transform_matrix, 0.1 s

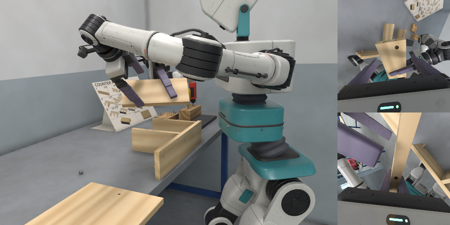R 331 84 270, -35 66 -67, 0 -71 -70, 18. L 440 95 311, -38 -66 -65, 0 -70 71, 126. Base. Camera 387 1010 420, -4 -98 -21, -100 5 -3
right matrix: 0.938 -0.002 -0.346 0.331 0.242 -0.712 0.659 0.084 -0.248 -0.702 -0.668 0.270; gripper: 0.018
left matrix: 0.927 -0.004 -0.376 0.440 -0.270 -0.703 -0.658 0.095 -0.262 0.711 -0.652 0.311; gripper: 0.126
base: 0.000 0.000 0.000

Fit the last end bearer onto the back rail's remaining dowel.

right matrix: 0.940 0.000 -0.343 0.331 0.241 -0.712 0.659 0.084 -0.244 -0.702 -0.670 0.270; gripper: 0.000
left matrix: 0.926 -0.004 -0.377 0.443 -0.271 -0.703 -0.658 0.114 -0.262 0.711 -0.652 0.332
